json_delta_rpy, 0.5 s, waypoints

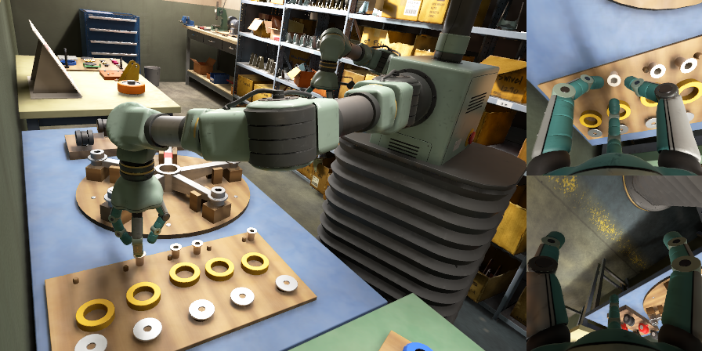R 428 -144 199, 0 0 -100, 0 100 0, 142, tips 0 -82 147, 71 41 147, -71 41 147. L 305 640 68, 0 0 -100, -7 -100 0, 36, tips 0 26 147, 22 -13 146, -23 -13 146. Base. Camera -241 957 523, 57 -71 -42, -74 -66 12

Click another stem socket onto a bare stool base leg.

{"right": {"rotation": {"roll": 0.0, "pitch": -0.1, "yaw": 0.0}}, "left": {"position": {"x": 1.0, "y": -0.2, "z": -22.9}, "grip": 0.24, "thumb": {"thumb_x": 0.0, "thumb_y": -2.0, "thumb_z": 0.0}, "index": {"index_x": -1.4, "index_y": 1.0, "index_z": 0.0}, "middle": {"middle_x": 1.5, "middle_y": 0.9, "middle_z": 0.0}}}
